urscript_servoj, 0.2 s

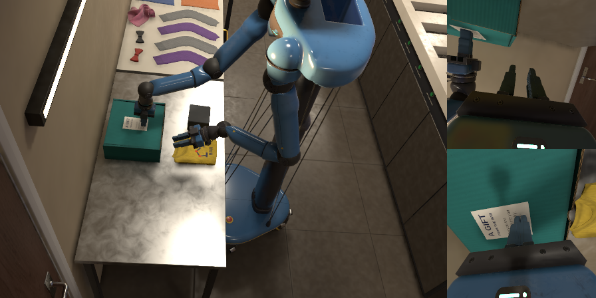R joints -23 33 54 -2 -83 -67, 593 -1 113, 7 0 -100, -100 -1 -7, 1. L joints -33 -29 112 -68 -43 79, 429 159 189, 93 16 -34, -17 99 0, 26. Torso joints 813. Base. Camera 399 1313 1653, -10 -61 -79, -99 -1 13
servoj([-0.4081, 0.5740, 0.9364, -0.0291, -1.4483, -1.1740]) # right
rq_move(253) # right
servoj([-0.5735, -0.4984, 1.9475, -1.1934, -0.7546, 1.3758]) # left
rq_move(184) # left
set_torso([0.813])
set_base([0.000, 0.000, 0.0000])

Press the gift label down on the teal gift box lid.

servoj([-0.4078, 0.5811, 0.9099, -0.0290, -1.4295, -1.1737]) # right
rq_move(240) # right
servoj([-0.5696, -0.4964, 1.9460, -1.1905, -0.7513, 1.3722]) # left
